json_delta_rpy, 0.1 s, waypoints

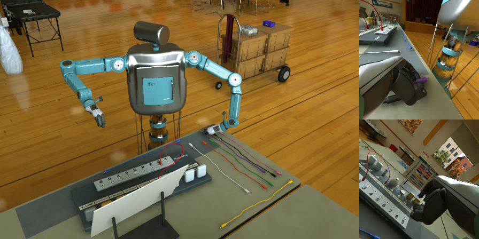R 473 -350 292, 34 16 -93, 84 39 37, 9, tips 17 30 106, 18 64 108, 7 44 74. L 189 316 1, -67 -31 -67, -45 89 3, 1, tips 18 -35 106, 19 -57 107, 6 -45 63. Base. Camera 1952 -176 1244, -84 14 -53, 17 99 0

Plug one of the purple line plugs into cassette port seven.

{"right": {"position": {"x": -0.1, "y": -0.3, "z": 0.1}, "grip": 0.10, "thumb": {"thumb_x": -0.3, "thumb_y": -1.1, "thumb_z": 1.3}, "index": {"index_x": -0.4, "index_y": 0.1, "index_z": 0.0}, "middle": {"middle_x": 0.0, "middle_y": 0.1, "middle_z": 0.2}}, "left": {"position": {"x": -0.2, "y": 0.5, "z": 9.4}, "rotation": {"roll": 0.4, "pitch": 0.1, "yaw": -0.2}, "grip": 0.00, "thumb": {"thumb_x": 2.1, "thumb_y": -13.8, "thumb_z": -7.0}, "index": {"index_x": 2.9, "index_y": 13.0, "index_z": -8.0}, "middle": {"middle_x": 0.1, "middle_y": -0.2, "middle_z": -0.6}}, "base": {"forward": 0.1, "left": 0.3, "turn_left": 0.0}}
